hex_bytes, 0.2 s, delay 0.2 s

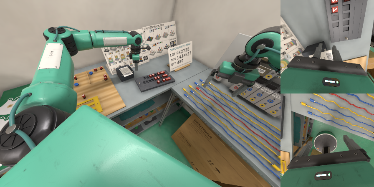R 372 330 292, 0 100 0, 87 0 -49, 110. L -31 445 624, 0 100 -1, 3 -1 -100, 35. Base. Head 29 51. Camera 562, 0 78 63, 100 0 0

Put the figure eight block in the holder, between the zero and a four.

8008008008008008000005528568087FF8089FEAEE800800800800800
